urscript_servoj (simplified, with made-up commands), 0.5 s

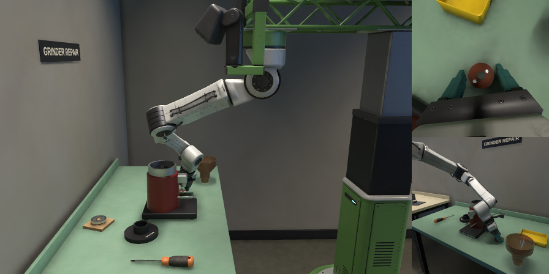R joints 8 69 121 90 -32 -48 105, 620 -408 17, 29 -41 -87, -82 -58 0, 68. Torso joints 506. Base. Camera 541 1062 640, -3 -97 -24, -100 3 0
servoj([0.1310, 1.2077, 2.1203, 1.5698, -0.5662, -0.8299, 1.8295])
rq_move(70)
set_torso([0.506])
set_base([0.000, 0.000, 0.0000])

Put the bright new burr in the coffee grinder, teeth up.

servoj([0.0407, 1.2727, 2.0208, 1.7346, -0.6474, -0.9595, 1.7166])
rq_move(62)
set_base([0.000, 0.000, 0.0001])
